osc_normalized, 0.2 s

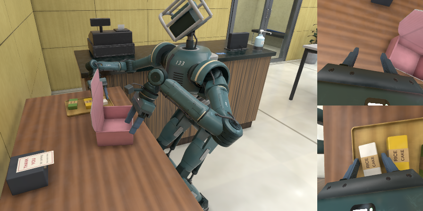R 445 -289 28, -4 49 -87, 100 8 0, 64. L 469 276 169, 50 -8 -86, -14 -99 1, 64. Base. Camera 707 935 615, -42 -78 -46, -88 47 2

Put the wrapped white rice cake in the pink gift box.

[-0.004, -0.002, -0.001, 0.019, 0.006, 0.014, -0.12, 0.000, 0.000, 0.000, 0.000, 0.000, 0.000, -0.17, 0.000, 0.000, 0.000]
